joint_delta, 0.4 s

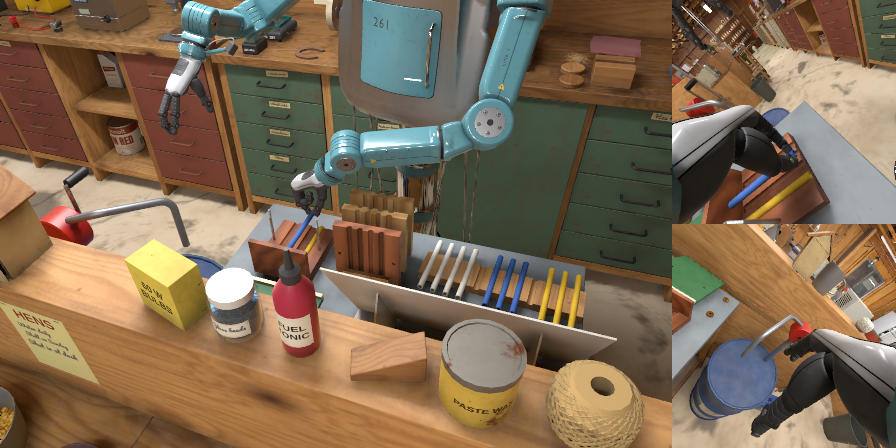R joints 11 51 -5 117 42 -78 24, 441 -367 259, 0 0 -100, 100 0 0, 96, tips 15 -12 123, 21 106 124, 4 106 125. L joints 38 10 -66 76 53 -52 -24, 390 -63 74, -3 -1 -100, -25 97 0, 0, tips 16 -37 125, 16 -58 126, 7 -45 63. Torso joints 504. Base. Camera 1099 591 835, -59 -49 -64, -59 80 -6

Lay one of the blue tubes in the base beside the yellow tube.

R500500500501500500500500 L510468516389593510407500t502486496i502512495m500501501 B500500500
